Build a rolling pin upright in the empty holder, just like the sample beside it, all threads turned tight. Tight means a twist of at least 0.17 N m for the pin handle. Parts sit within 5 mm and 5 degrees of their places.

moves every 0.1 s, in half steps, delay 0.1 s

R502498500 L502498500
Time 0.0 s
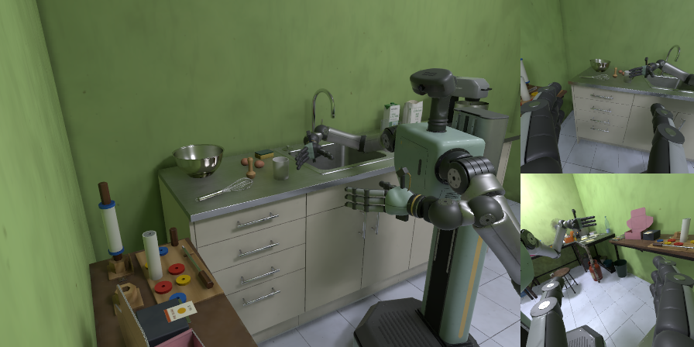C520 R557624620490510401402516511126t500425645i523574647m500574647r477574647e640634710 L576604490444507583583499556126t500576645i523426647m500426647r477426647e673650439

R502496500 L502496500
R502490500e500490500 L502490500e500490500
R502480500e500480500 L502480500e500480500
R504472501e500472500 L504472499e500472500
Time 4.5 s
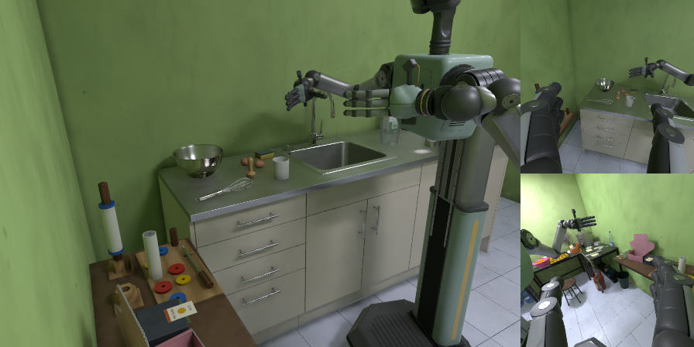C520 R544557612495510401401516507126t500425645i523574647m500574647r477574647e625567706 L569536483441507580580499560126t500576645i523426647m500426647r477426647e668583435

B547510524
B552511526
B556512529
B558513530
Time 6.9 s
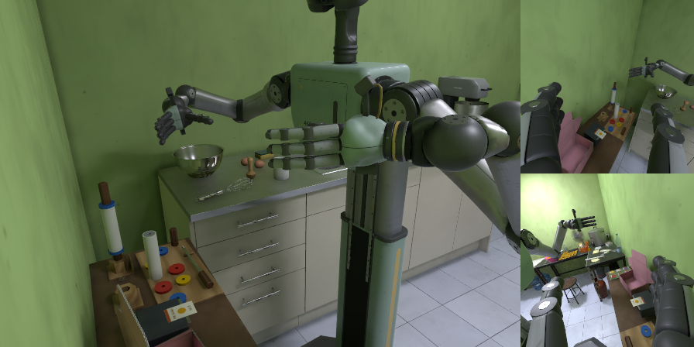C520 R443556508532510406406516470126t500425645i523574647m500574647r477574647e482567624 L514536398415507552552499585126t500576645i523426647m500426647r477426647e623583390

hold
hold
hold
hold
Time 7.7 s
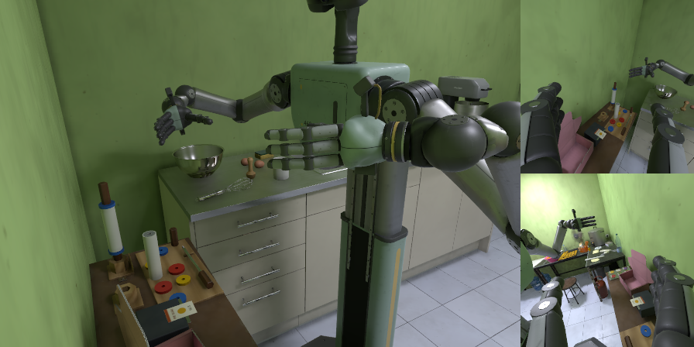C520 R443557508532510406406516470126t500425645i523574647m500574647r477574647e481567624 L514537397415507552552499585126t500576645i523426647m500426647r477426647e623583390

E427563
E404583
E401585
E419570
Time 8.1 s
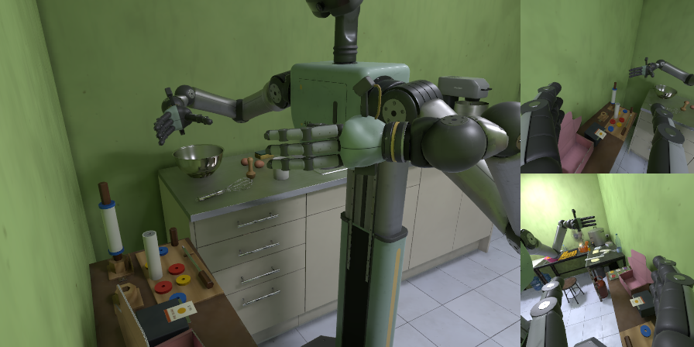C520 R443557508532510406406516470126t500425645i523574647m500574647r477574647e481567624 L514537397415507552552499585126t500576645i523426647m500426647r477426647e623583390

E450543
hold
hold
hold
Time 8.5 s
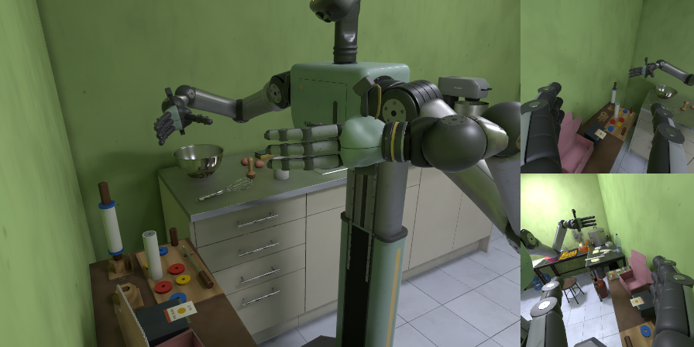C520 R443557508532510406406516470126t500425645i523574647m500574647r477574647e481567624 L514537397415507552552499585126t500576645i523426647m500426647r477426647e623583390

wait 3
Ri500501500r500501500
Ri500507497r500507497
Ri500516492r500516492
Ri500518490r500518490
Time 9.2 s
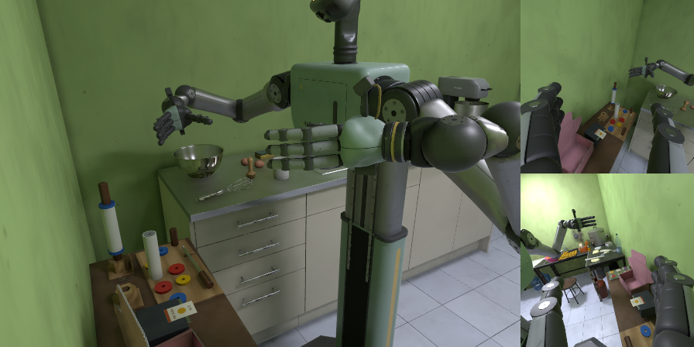C520 R443557508532510406406516470126t500425645i523577645m500574647r477577645e481567624 L514537397415507552552499585126t500576645i523426647m500426647r477426647e623583390

Ri500520487r500520487
Ri500515490r500515490
Ri500510492r500510492
Ri500505496r500505496
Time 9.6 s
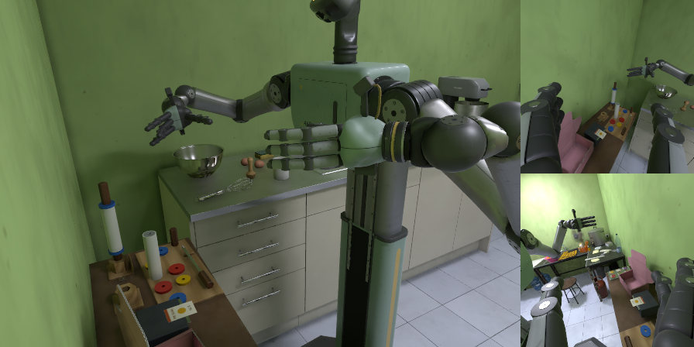C520 R443557508532510406406516470126t500424645i523600632m500574647r477600632e481567624 L514537397415507552552499585126t500576645i523426647m500426647r477426647e623583390

Ri500502498r500502498
R504504500t500503500m500498500
R506520499502500502500t500506500m500494500
R508542497506498505500t500509500m500491500
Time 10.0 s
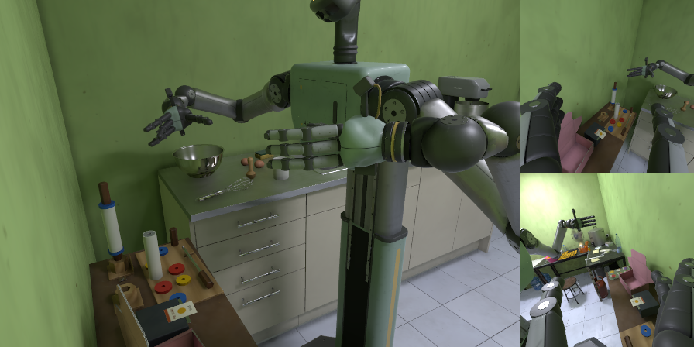C520 R443558508532510406406516470126t500426645i523601631m500572647r477601631e482567624 L514537397415507552552499585126t500576645i523426647m500426647r477426647e623583390

R513570495511498507500t500510500m500490500
R517592494515498510500t500510500m500490500
R523608492521494514500t500508500m500490500
R527616493526492519500t500507499m500489499e481450506
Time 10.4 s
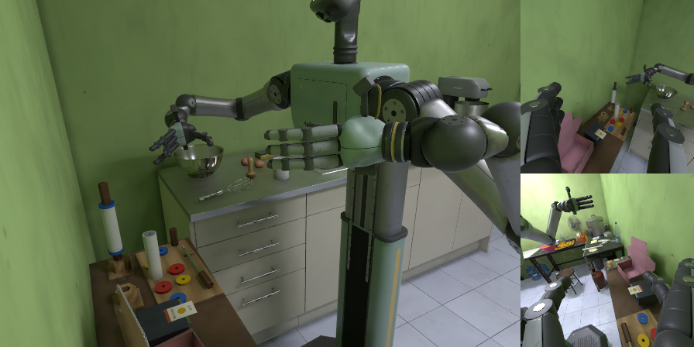C520 R446575506533521408406513469105t500437646i523601631m500560647r477601631e482565625 L514537397415507552552499585126t500576645i523426647m500426647r477426647e623583390

R531616493530492521500t500506499m500489499e476446501
R533616495530492521500t500506500m500489500e473470491
R531616495532492521500t500507500m500489500e474508479
R524616497532492519500t500508500i500502498m500489500r500502498e477544469
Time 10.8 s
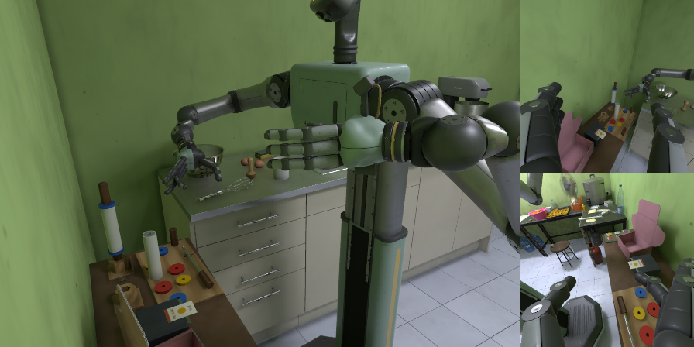C520 R452601505534545417407505465086t500444645i523601631m500547646r477601631e477556625 L514537397415507552552499585126t500576645i523426647m500426647r477426647e623583390

R519618496532490519500t500509500m500488500
R508618497532488519500t500509500m500488500
R494618495530488519500t500509500m500488500
R482620496526490517500t500509500m500488500
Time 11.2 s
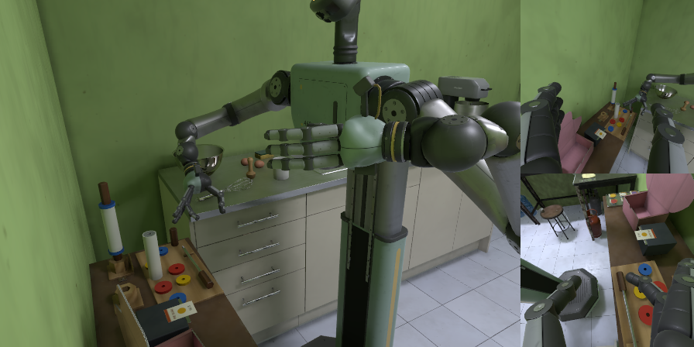C520 R455628504532567433410501457063t500453645i523600631m500534647r477600631e472568616 L514537397415507552552499585126t500576645i523426647m500426647r477426647e623583390

R470614497523492514500t500509500m500490500
R462612496519492510500t500509500m500495500
R460602498511496507500t500510500m500497500
R464586498506498505500t500511500
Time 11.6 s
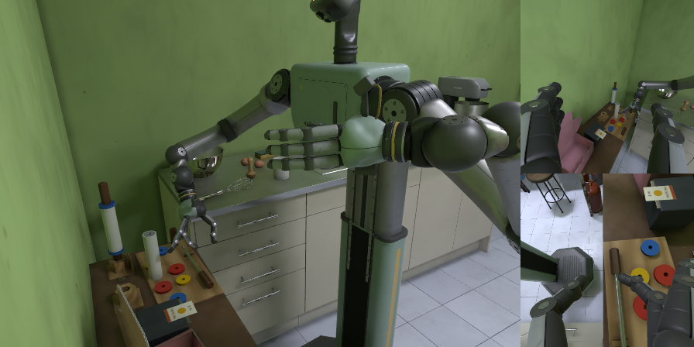C520 R448653503531579446413500451043t500462645i523600632m500523647r477600632e467581603 L514537397415507552552499585126t500576645i523426647m500426647r477426647e623583390

R474562499t500512499
R486538499t500505499i500502498m500492498r500502498
R494516499m500500501
Rt500502500m500501500
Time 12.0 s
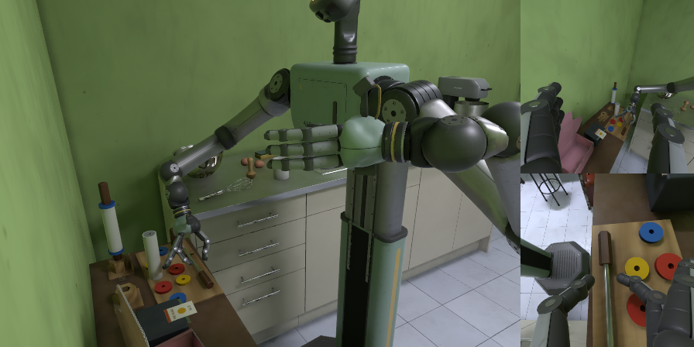C520 R443666503530580448413500450029t500472645i523600632m500520646r477600632e466587595 L514537397415507552552499585126t500576645i523426647m500426647r477426647e623583390

Rt500504499m500497499
Rt500512497i500501499m500483494r500501499
Rt500501500i500503497m500501500r500503497
Rt500501501i500504496m500506502r500504496
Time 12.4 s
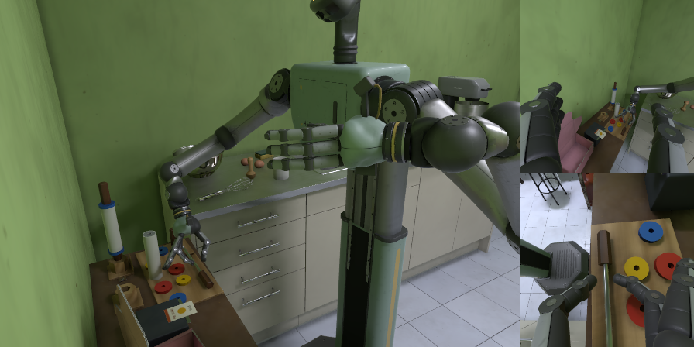C520 R443666503530580448413500451017t500478643i523599633m500512644r477599633e466587595 L514537397415507552552499585126t500576645i523426647m500426647r477426647e623583390

R502496502i500504496r500504496
R504496502t500499501
hold
hold
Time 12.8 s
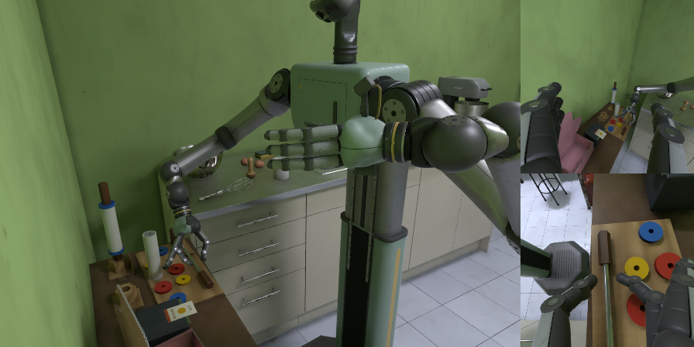C520 R443666503530580448413500451027t500476645i523598633m500521647r477598633e466587595 L514537397415507552552499585126t500576645i523426647m500426647r477426647e623583390

hold
R502500502
R502502502
R502506500i500504496r500504496
R504508498
R504508500
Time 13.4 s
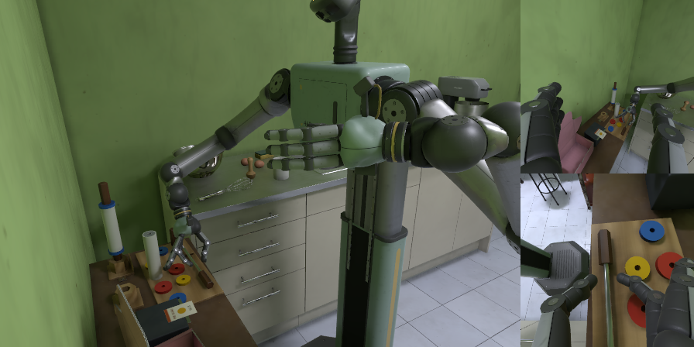C520 R443667503530580448413500451028t500476645i523598633m500522647r477598633e467587595 L514537397415507552552499585126t500576645i523426647m500426647r477426647e623583390

R504508500
R502510500i500506494r500506494
R502510500
R504508500
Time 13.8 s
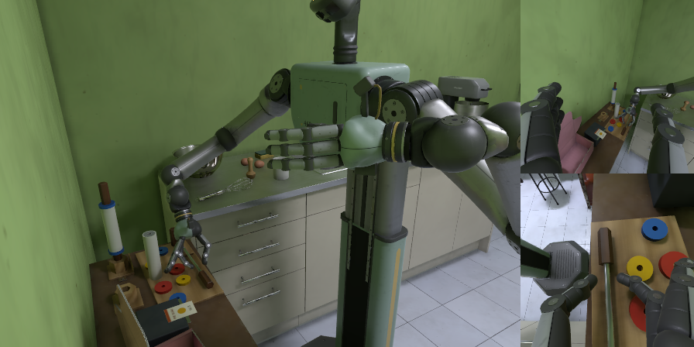C520 R444669503530580448413500451028t500476645i523598633m500522647r477598633e467588594 L514537397415507552552499585126t500576645i523426647m500426647r477426647e623583390

R504508498i500504496r500504496
R504510498
R504510500
R504508502
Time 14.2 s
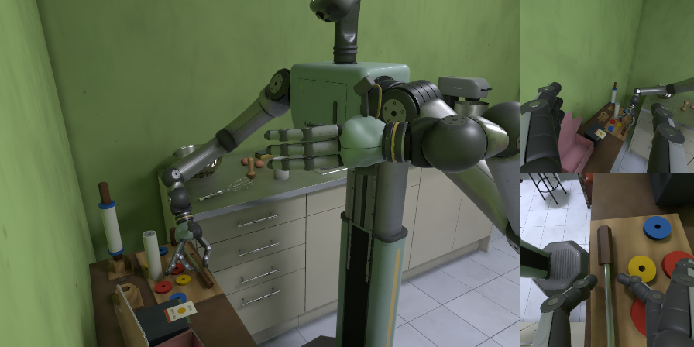C520 R444671502530580448413500451028t500476645i523599633m500522647r477599633e467589593 L514537397415507552552499585126t500576645i523426647m500426647r477426647e623583390

R502508502
R502508502i500504496r500504496
R502508502
R502508502
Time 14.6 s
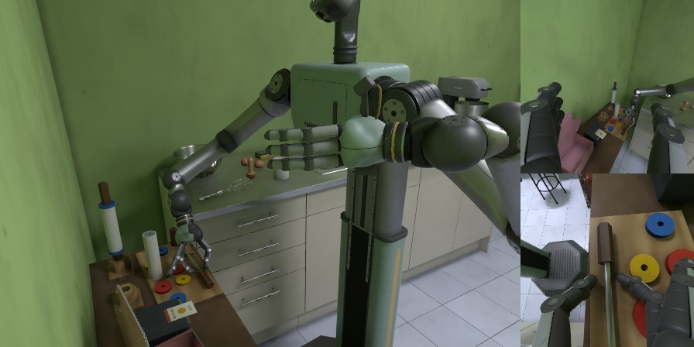C520 R445673502530580448413500451028t500476645i523598633m500522647r477598633e468590593 L514537397415507552552499585126t500576645i523426647m500426647r477426647e623583390

R500508500
R502498502i500504496r500504496
R502498502
hold
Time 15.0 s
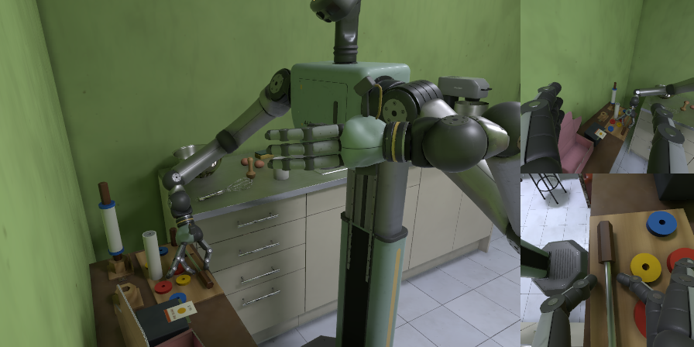C520 R445674502530580448413500451028t500476645i523598633m500522647r477598633e468590592 L514537397415507552552499585126t500576645i523426647m500426647r477426647e623583390

hold
Ri500504496
Rr500504496
Rt500501500i500505496m500499500r500505496
Rt500504500m500496500
R500498500t500505500m500495500
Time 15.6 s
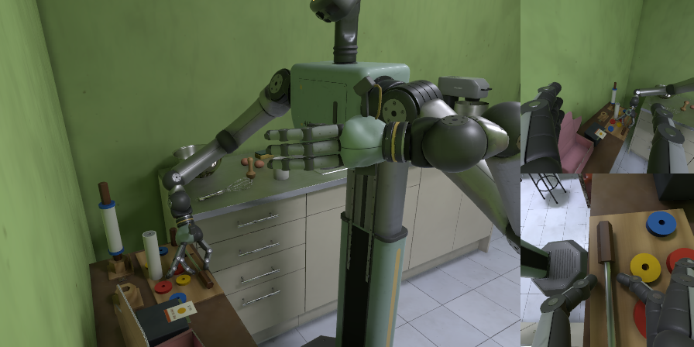C520 R445674502530580448413500451027t500476645i523599633m500521647r477599633e468590593 L514537397415507552552499585126t500576645i523426647m500426647r477426647e623583390

Rt500505500m500495500
Rt500505500m500495500
R502498502t500505500m500495500
Rt500505500m500495500
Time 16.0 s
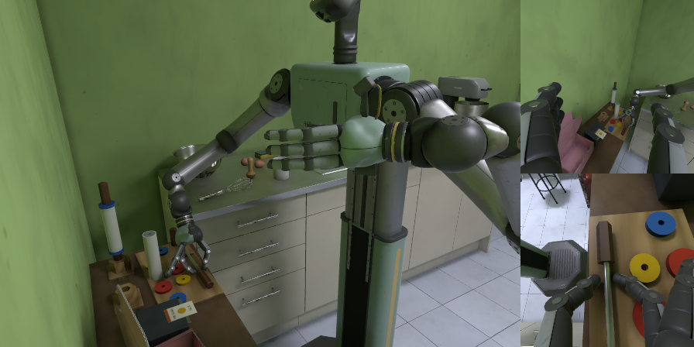C520 R444674502530580448413500451016t500482645i523602630m500516647r477602630e468590592 L514537397415507552552499585126t500576645i523426647m500426647r477426647e623583390

Rt500505500m500495500
Rt500505500m500495500
Rt500505500m500494500
Rt500502499m500495498
Rt500512494i500499501m500480489r500499501
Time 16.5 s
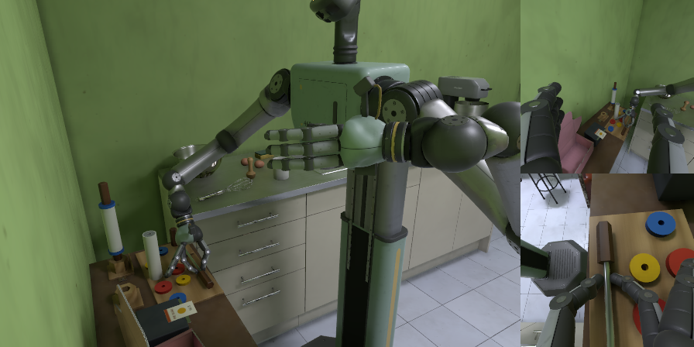C520 R444674502530580448413500451007t500487645i523602630m500511648r477602630e468590593 L514537397415507552552499585126t500576645i523426647m500426647r477426647e623583390

Rt500521488i500496504m500467478r500496504
Rt500526484i500493506m500462473r500493506
Rt500525485i500492506m500463474r500492506
Rt500525485i500493505r500493505
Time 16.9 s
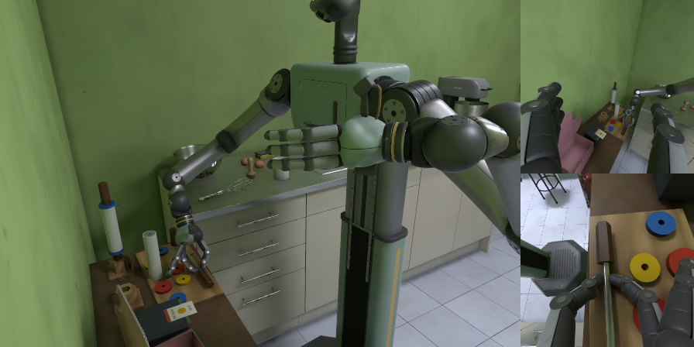C520 R444674502530580448413500451003t500488644i523598633m500509646r477598633e468590593 L514537397415507552552499585126t500576645i523426647m500426647r477426647e623583390

Rt500525486i500494504m500462474r500494505
Ri500493504r500493504
R506486501502500504500i500493504r500493504
R512468497501498510500i500493504r500493504
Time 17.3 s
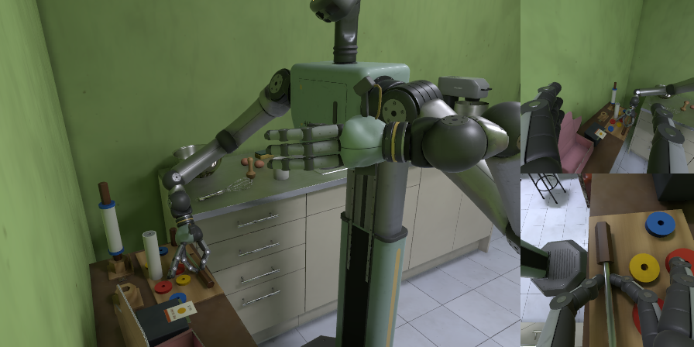C520 R444673502529580448413500451003t500489644i523590639m500509646r477593637e468590593 L514537397415507552552499585126t500576645i523426647m500426647r477426647e623583390

R517440490502494522500i500493504r500493504
R522414482504488535500i500494503r500493504
R519402472509484549500r500493504
R506400458514480560500
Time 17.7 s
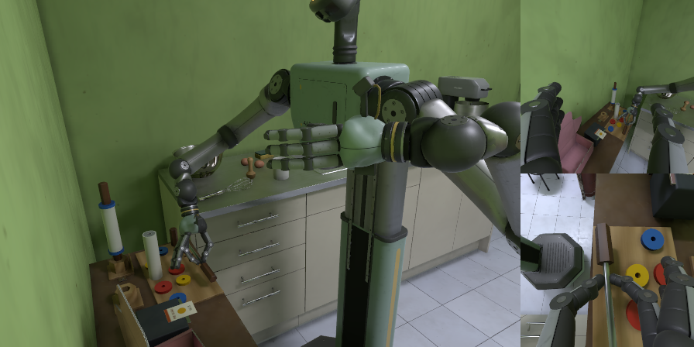C520 R447662500518585451417487446003t500489644i523582644m500509646r477584642e468586599 L514537397415507552552499585126t500576645i523426647m500426647r477426647e623583390

R483412448519476564500i500497501r500496502
R456434441523474565500e439492411
R436454441529474563500e423468393
R425464448534476560500e420446385
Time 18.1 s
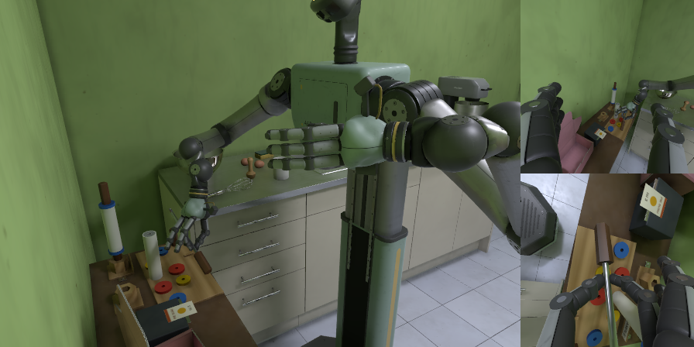C520 R443644489483591463441461430003t500489644i523578645m500509646r477579645e460583589 L514537397415507552552499585126t500576645i523426647m500426647r477426647e623583390

R420470455538478558500e429432376
R416474459544478559500e438424363
R410480460549480553500e453416354
R400486461551482550500e476420351
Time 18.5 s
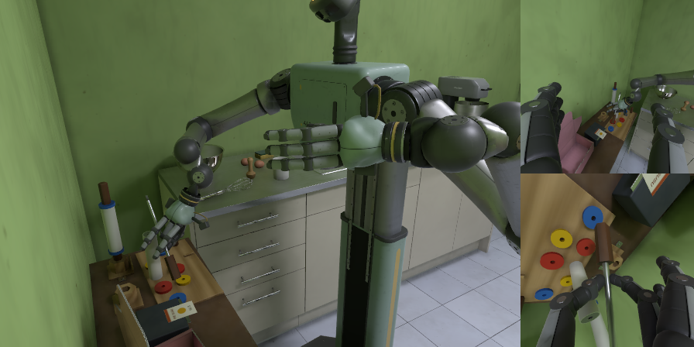C520 R424638479448584482473464411003t500489644i523577645m500509646r477578645e445570563 L514537397415507552552499585126t500576645i523426647m500426647r477426647e623583390

R397494467550486543500e492434366
R406508476541490534500e509464394
R431518489530494523500e514492429
R460528500519498514500e513510457
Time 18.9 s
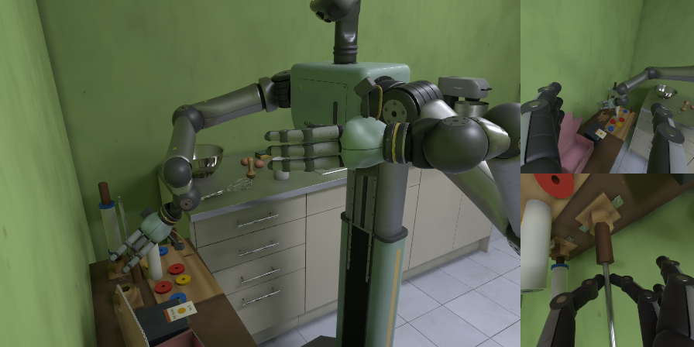C520 R402636471424566501492492401003t500489644i523577645m500509646r477578645e442556536 L514537396415507552552499585126t500576645i523426647m500426647r477426647e623583390

R485522504
R500510504502500500500
hold
hold
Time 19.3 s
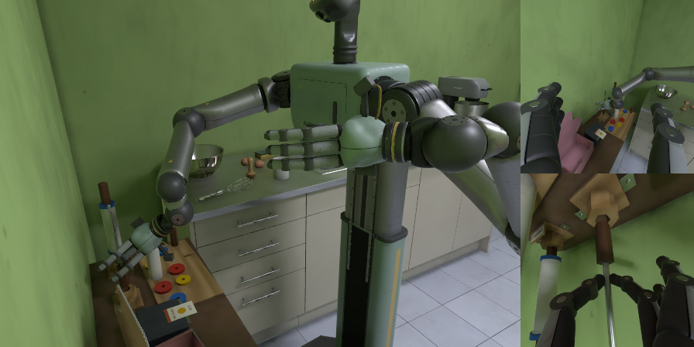C520 R397640470420560506493500400003t500489644i523577645m500509646r477578645e444557530 L514537397415507552552499585126t500576645i523426647m500426647r477426647e623583390

hold
hold
hold
R501500506
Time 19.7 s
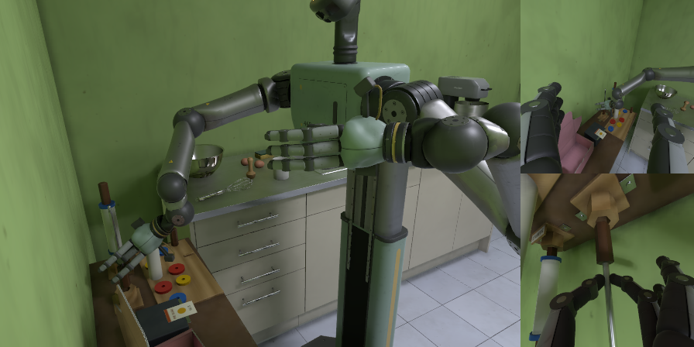C520 R397640470421560506493500400003t500489644i523577645m500509646r477578645e444557530 L514537397415507552552499585126t500576645i523426647m500426647r477426647e623583390

hold
hold
hold
R502498502498500502500
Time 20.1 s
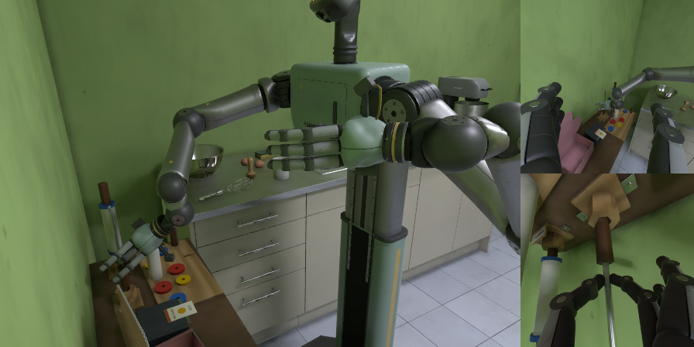C520 R397640471421561506493500400003t500489644i523577645m500509646r477578645e444557530 L514537397415507552552499585126t500576645i523426647m500426647r477426647e623583390

R500498502496502502500
R498500502494504501500
R498504502
R500508502
